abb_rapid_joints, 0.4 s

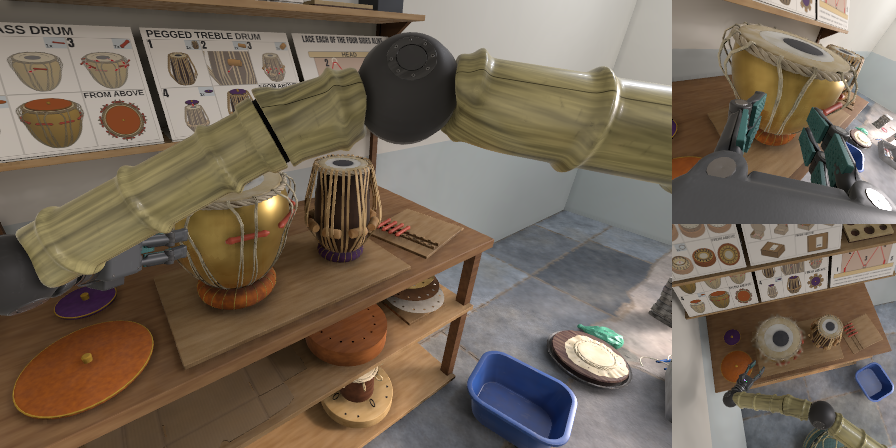R joints 102 -8 43 50 76 106 -53, 967 -56 277, 19 -92 -34, -98 -20 -2, 56. Torso joints 673. Base. Camera 471 278 581, 38 -80 -46, -90 -43 1
MoveAbsJ [101.9,-8.0,43.3,49.8,76.5,106.4,-53.2], vmax, fine, tool0;
g_MoveTo 55.7;
Set_torso [673.2];
Set_base [0.0,0.0,0.0];

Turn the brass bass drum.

MoveAbsJ [101.7,-5.7,42.6,51.6,75.8,105.0,-52.3], vmax, fine, tool0;
g_MoveTo 56.2;
